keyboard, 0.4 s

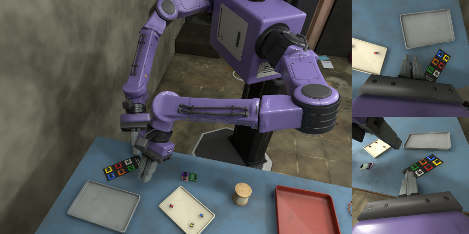R -124 655 521, 6 48 -88, -100 0 -7, 0. L -85 622 409, -30 87 -39, -79 0 61, 9. Camera 675, 0 69 72, 100 -1 0

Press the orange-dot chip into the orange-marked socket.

L> a18 r2 w10 q16 x9
